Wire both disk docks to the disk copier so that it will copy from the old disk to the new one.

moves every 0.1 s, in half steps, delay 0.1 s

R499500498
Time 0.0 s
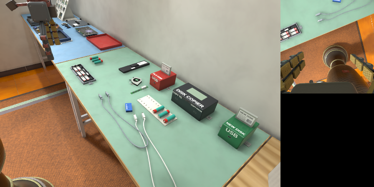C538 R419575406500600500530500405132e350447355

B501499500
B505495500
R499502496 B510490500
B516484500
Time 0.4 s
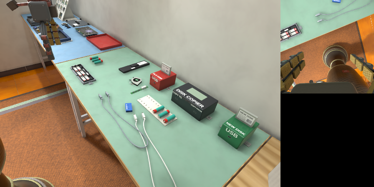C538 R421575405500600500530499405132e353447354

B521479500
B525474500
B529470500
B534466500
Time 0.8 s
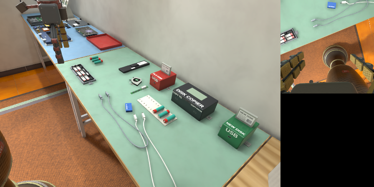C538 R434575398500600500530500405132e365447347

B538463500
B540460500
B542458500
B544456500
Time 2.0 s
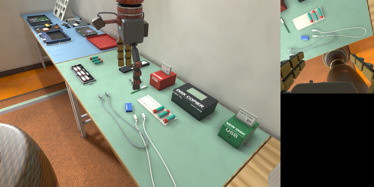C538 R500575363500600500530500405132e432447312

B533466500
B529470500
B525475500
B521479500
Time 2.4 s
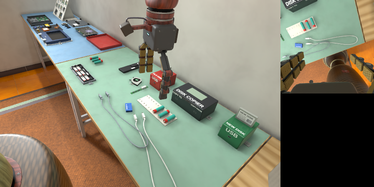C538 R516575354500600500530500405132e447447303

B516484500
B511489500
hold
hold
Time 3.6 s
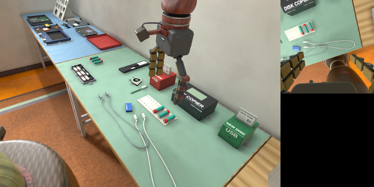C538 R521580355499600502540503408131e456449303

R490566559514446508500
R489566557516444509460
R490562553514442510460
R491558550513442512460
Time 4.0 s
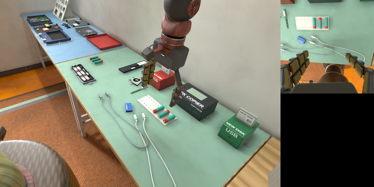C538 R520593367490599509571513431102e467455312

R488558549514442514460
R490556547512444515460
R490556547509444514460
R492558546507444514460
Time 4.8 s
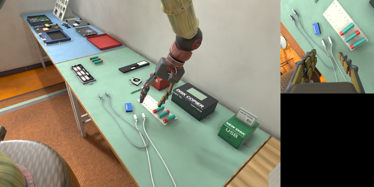C538 R516618387462592497592538507059e489482338

R492578531500456511465
R496568517500472506500
R498554505500488504500
R498530501500496500500
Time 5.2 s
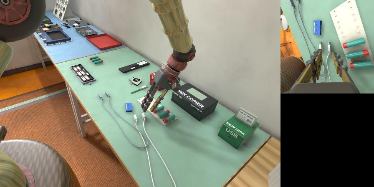C538 R516632392458590487586544526024e494496348

hold
hold
hold
hold
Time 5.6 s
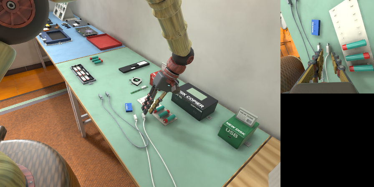C538 R515634392458590486586544527024e494497349

hold
R499500496
hold
R499500496
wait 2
R495518493502500499493
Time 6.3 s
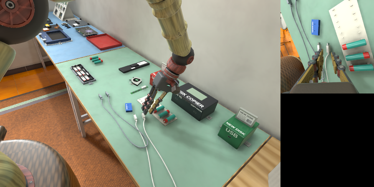C538 R515634392458590486586544527024e494497349

R493532492
R493536492
R497528497
R497524497
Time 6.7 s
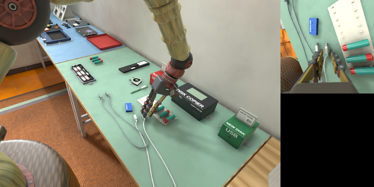C538 R515639391459590487586543527024e495500350

R497518497500500500500
R494510496
R490504495
R487506494501500497500
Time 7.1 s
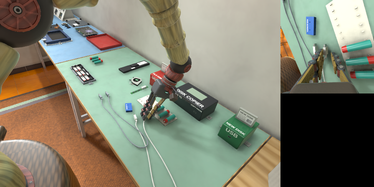C538 R514642391458590487586544527019e495501350

R490508495502500495497
R490508495504500488500
R492510496505500479500
R492510496507500472500
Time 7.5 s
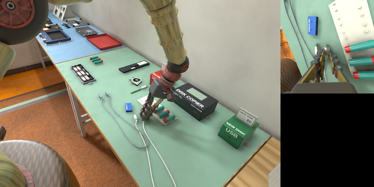C538 R512642390463592489588539528015e492497350

R497510497509502467500
R499512498510502464500
R501514497511500466500
R501516497510500469500
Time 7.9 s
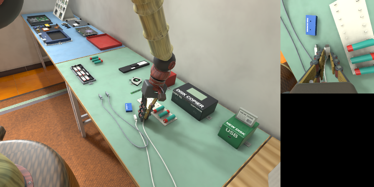C538 R510642390484599495594517530016e483488348

R502520499507500474492
R502520499504500482492
R504518499502500489492
hold
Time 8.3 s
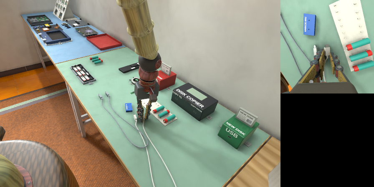C538 R510642390499600500595501531016e479485347

R506516500
R506508500499502498500
R504498499
R504486499499502498494
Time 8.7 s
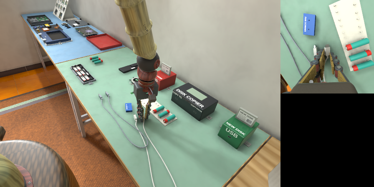C538 R510641390499600500595501531011e478484346

R501474497499502498495
R501474497499500498493
hold
R497500497500500500500
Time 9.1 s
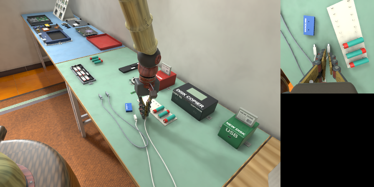C538 R511637390500600500595500530004e477481345

hold
hold
R506498500494500519524
R511494502487502539500
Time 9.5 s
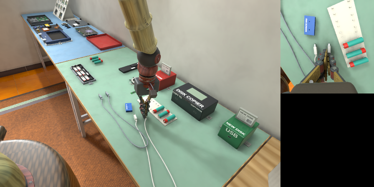C538 R510637390499600499595501530000e478482345

R517494504485502551500
R514494503487500550500
R517490504491500540500
R519488506493500528500
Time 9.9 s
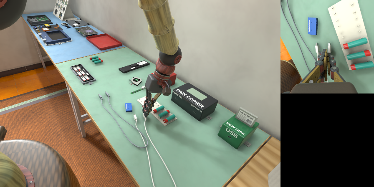C538 R514636391467594489589535528003e491494348

R512492504
R504498500500500504500
hold
hold
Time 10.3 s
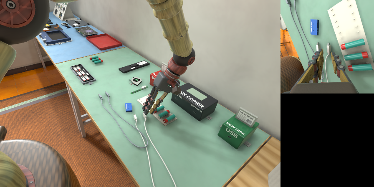C538 R516634392458590487586544527024e494497348

R499516496500502500494
R496530495500504500500
R496536495
R497528497500502500500
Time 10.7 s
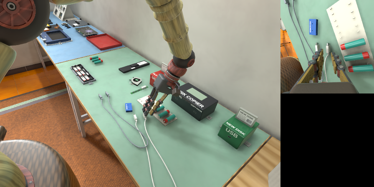C538 R516638392458590488586544525022e496500349

R497522499
R497518499
R497510497
R494508496
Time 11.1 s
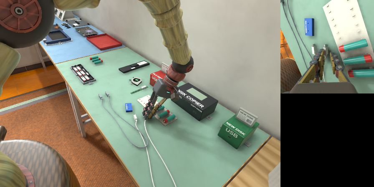C538 R516642392458590488586544525018e496503350

R492508495
R492508495
R492508495
R492508495501500497500
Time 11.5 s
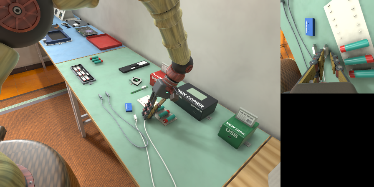C538 R515642391457590488586544525018e496502350

R492508495500500496500
R492508496
R494508496502500493500
R497508497502500489496
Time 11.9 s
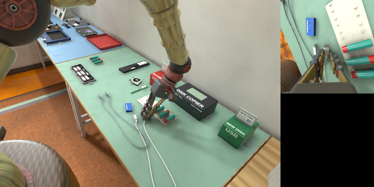C538 R513642391458590488587543525019e495501350

R497506497503500486500
R499506496503500486500
R497504497504500483500
R497504497504500483500
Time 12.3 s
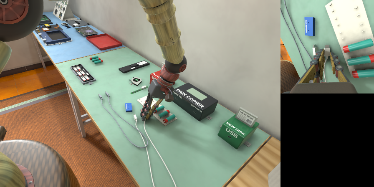C538 R513643391467594491590535526017e491496349

R497504497504500483500
R499504496504500483500
R499504496504500483500
R497504497503500484500
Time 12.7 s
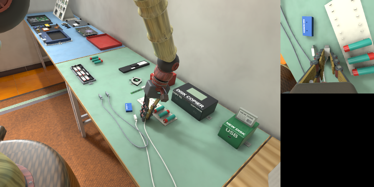C538 R513643391478597494594522527016e487492348

R497504497503500484500
R497504497504500483500
R497504497505500485500
R497506497504500488500
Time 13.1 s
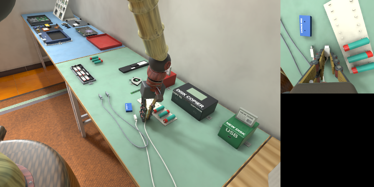C538 R512643391490599497596510527016e482488347

R499506496502498489500
R497506497503500490500
R497506497502500493500
R499506496500500496492
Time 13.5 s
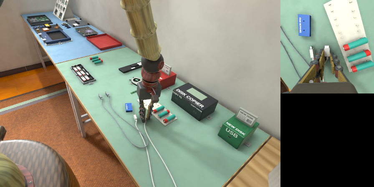C538 R512644391498600500596502527016e480487347

R499506498501500497492
R499506498501500497492
hold
hold
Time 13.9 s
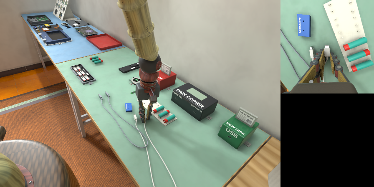C538 R512644391500600500596500527015e479486347

hold
R499502498
R499496498
R499486498
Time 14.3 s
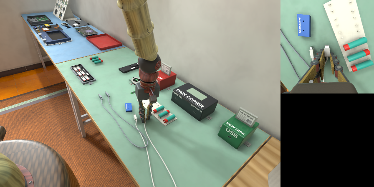C538 R512644391500600500596500527014e479486347

R499470496
R499462496
R499472498
R499490498
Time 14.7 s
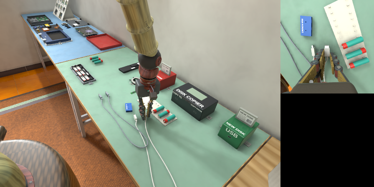C538 R512638391500600501596499527014e477482345

hold
hold
R511470489500504500500
R528440477500510500500
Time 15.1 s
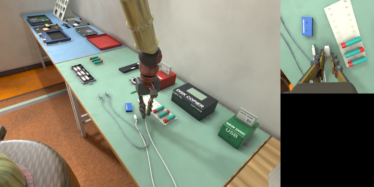C538 R512637390500600500596500527014e477481344

R552418461500522500500
R570422446498534501500
R587438435498544501500
R595456428498550501500
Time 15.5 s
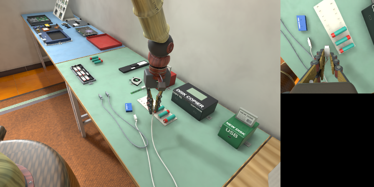C538 R524621382500600500600500509014e479472332

R601476422500554500500
R605488420499556498500
R604498418497556499500
R605502422497556499500
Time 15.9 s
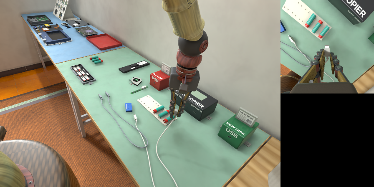C538 R545616367499600501596501471014e489473323

R606508424499554498500
R605516427499552498500
R603536438499548498500
R597554455499544498500
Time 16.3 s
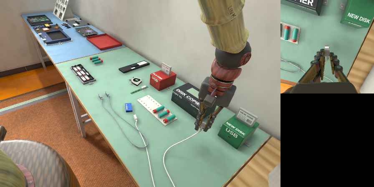C538 R567618352499600501578501437014e501481316

R576574487499534498500
R554578512499524498500
R538564527499514496500
R531540527
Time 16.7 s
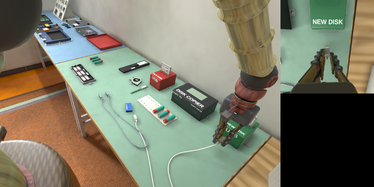C538 R582632350498600500561501421014e513495318

R518518519
hold
R500500500
hold
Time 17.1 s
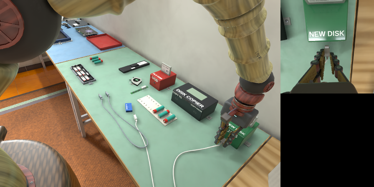C538 R586636353500600500561500420014e514498320

hold
R503500501
R507500502
R513500506
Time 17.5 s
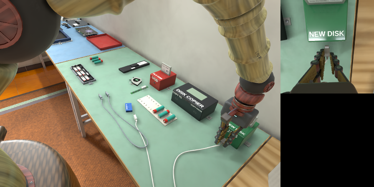C538 R586636353500600500561500421014e515499320

R514502510
R512500508
R508500505
R508498504
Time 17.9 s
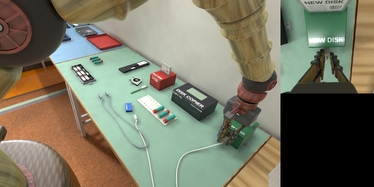C538 R589636355500600500561500421014e516501321

R508500504
R511498507503500497500
R514496508
R516494509504500494500
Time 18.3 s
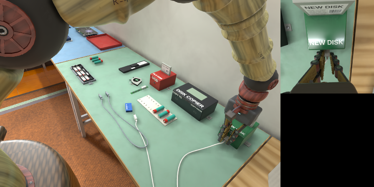C538 R590636356499600500561500421014e517502321

R519492512504500492500
R520492514
R520490514
R519490512
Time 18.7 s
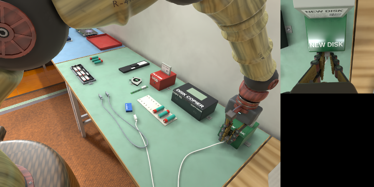C538 R591636357500600500561500421014e517503322

hold
R516492509
R508496505502500495500
R502498499501500497500
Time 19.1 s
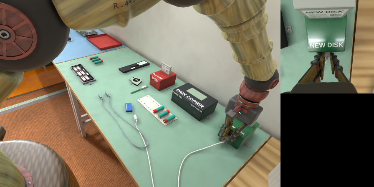C538 R591636357500600500561500421014e517503322

R497502497501500502500
R494502496
hold
hold
